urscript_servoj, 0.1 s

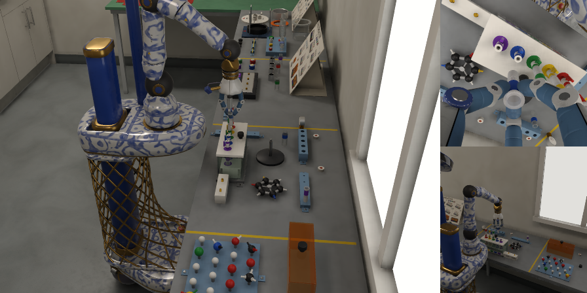R joints -11 -4 -25 129 -2 55 -103, 350 -80 274, 1 0 -100, -1 100 0, 10, tips 0 -13 146, 12 7 147, -11 6 146. Torso joints 582. Base. Camera 520 -1665 1173, -11 83 -55, 99 12 -1
servoj([-0.1955, -0.0751, -0.4449, 2.2480, -0.0395, 0.9556, -1.8022])
rq_move(237)
set_thumb([0.000, -0.013, 0.146])
set_index([0.012, 0.007, 0.147])
set_middle([-0.011, 0.006, 0.146])
set_torso([0.582])
set_base([0.000, 0.000, 0.0000])

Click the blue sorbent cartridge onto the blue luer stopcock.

servoj([-0.1942, -0.0575, -0.4442, 2.3061, -0.0338, 0.8929, -1.8078])
rq_move(255)
set_thumb([0.000, -0.003, 0.141])
set_index([-0.002, -0.002, 0.139])
set_middle([0.002, -0.001, 0.139])
